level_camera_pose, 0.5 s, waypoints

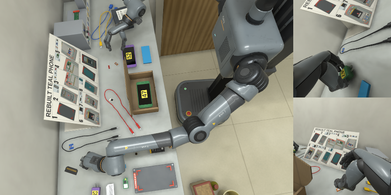R -192 799 572, -12 81 -58, -96 -24 -13, 48, tips 17 15 123, 26 79 125, 6 79 125, -16 80 121. L -292 915 -3, -27 92 -27, 90 15 -41, 32, tips 16 -22 123, 26 -71 125, 6 -71 124, -14 -64 121. Base. Camera 1792, -4 94 34, 100 4 0
R452700393488581442404476487048t500500500i500500500m500500500r500500500 L427729249473592473590515459032t500500500i500500500m500500500r500500500 B500500500

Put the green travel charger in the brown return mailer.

R452700393488581443404476487047t500499500 L427727249473592473590515459018t502493499i499507499m500503500
